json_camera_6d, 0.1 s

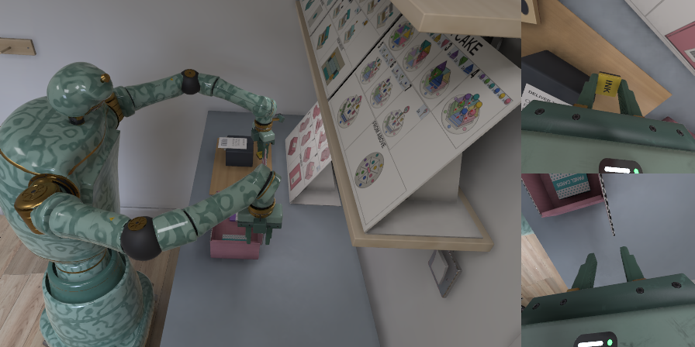R -7 177 1060, -5 74 67, 100 5 2, 40. L 8 -80 1564, -2 77 64, 40 59 -70, 33. Base. Camera 993, 6 -78 -62
{"right": {"position": [-0.007, 0.177, 1.060], "rotation": [0.016, -0.672, 0.740, 0.999, 0.049, 0.023], "gripper": 0.040}, "left": {"position": [0.008, -0.080, 1.564], "rotation": [0.915, -0.239, 0.324, 0.402, 0.590, -0.700], "gripper": 0.033}, "base": [0.000, 0.000, 0.000]}

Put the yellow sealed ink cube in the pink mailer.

{"right": {"position": [-0.006, 0.177, 1.060], "rotation": [0.016, -0.673, 0.740, 0.999, 0.049, 0.023], "gripper": 0.040}, "left": {"position": [-0.002, -0.106, 1.523], "rotation": [0.929, -0.218, 0.300, 0.370, 0.597, -0.712], "gripper": 0.028}, "base": [0.000, 0.000, 0.000]}
